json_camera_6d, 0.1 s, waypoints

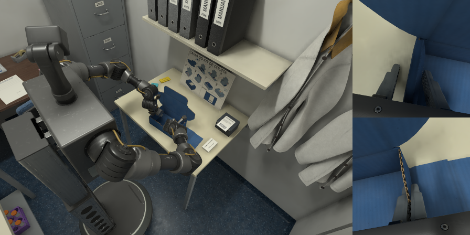R 36 80 1381, 33 14 93, 79 50 -36, 2. L -125 -31 1457, 19 25 95, 78 55 -30, 39. Base. Camera 1138, 5 -64 -77
{"right": {"position": [0.036, 0.080, 1.381], "rotation": [0.513, -0.856, -0.056, 0.791, 0.497, -0.356], "gripper": 0.002}, "left": {"position": [-0.125, -0.031, 1.457], "rotation": [0.597, -0.797, 0.094, 0.780, 0.549, -0.302], "gripper": 0.039}, "base": [0.000, 0.000, 0.000]}

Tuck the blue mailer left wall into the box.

{"right": {"position": [0.036, 0.083, 1.385], "rotation": [0.511, -0.858, -0.058, 0.796, 0.497, -0.344], "gripper": 0.000}, "left": {"position": [-0.119, -0.034, 1.449], "rotation": [0.610, -0.791, 0.048, 0.774, 0.582, -0.250], "gripper": 0.052}, "base": [0.000, 0.000, 0.000]}
